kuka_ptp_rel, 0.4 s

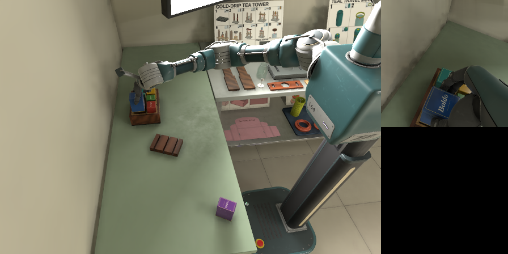R joints 59 43 -56 81 23 -100 122, 657 -358 137, 36 -3 -93, -5 -100 1, 41, tips 15 17 124, 24 74 125, 7 74 125, -10 43 56, -22 41 51. Torso joints 706. Base. Camera 544 430 787, -10 -66 -74, -99 15 0

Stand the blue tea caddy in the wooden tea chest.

PTP_REL {A1 -0.87, A2 -0.12, A3 -0.07, A4 -0.38, A5 -0.40, A6 0.88, A7 0.46}
GRIP(26.2)
